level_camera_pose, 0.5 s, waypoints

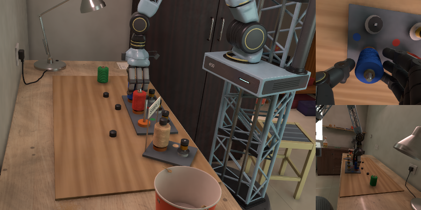R -48 534 1357, -1 100 0, 34 0 -94, 60, tips 0 -41 176, 30 38 178, 0 42 178, -30 38 178. Camera 623, 4 41 91, 99 -11 0
R488633589499600500534500406060t500500500i500500500m500500500r500500500

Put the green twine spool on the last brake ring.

R488627589499600500534500406060t500499500i500501500m500499500r500502501
